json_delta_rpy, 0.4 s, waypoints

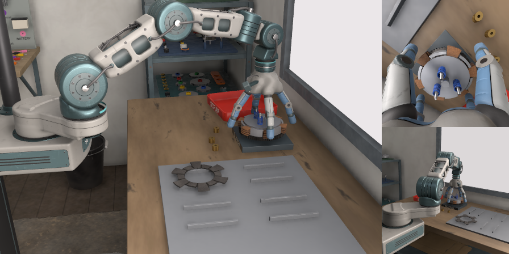R 687 44 67, 0 0 -100, 0 100 0, 160, tips 0 -92 158, 94 0 158, 0 90 159, -94 0 158. Base. Camera 355 -1121 582, 9 91 -41, 99 -11 -2

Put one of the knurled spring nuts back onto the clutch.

{"arm": {"position": {"x": -0.1, "y": 0.2, "z": 5.0}, "rotation": {"roll": -0.1, "pitch": 0.0, "yaw": 0.0}, "grip": 0.96, "thumb": {"thumb_x": 0.0, "thumb_y": 7.5, "thumb_z": -0.7}, "index": {"index_x": -9.7, "index_y": 0.0, "index_z": 0.2}, "middle": {"middle_x": 0.0, "middle_y": -6.0, "middle_z": -0.8}, "ring": {"ring_x": 9.7, "ring_y": 0.0, "ring_z": 0.2}}, "base": {"forward": 0.1, "left": 0.0, "turn_left": 0.0}}
